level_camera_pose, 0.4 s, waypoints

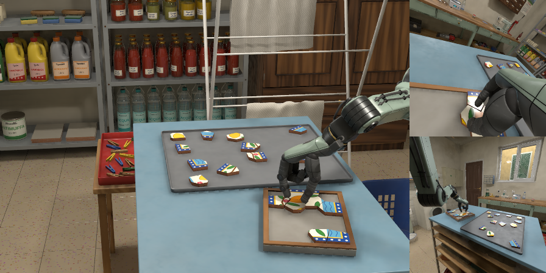R 233 697 1274, -8 99 -10, -82 0 57, 14, tips 19 33 149, 21 79 150, 8 53 87, -14 48 80. Base. Camera 758, 0 39 92, 100 -1 0
R558674569492599490418500557014t500500500i500500500m500500500r500500500 B500500500

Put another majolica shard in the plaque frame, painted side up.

R550671601492599491425500566020t500497500i499504500m500500502r500500499
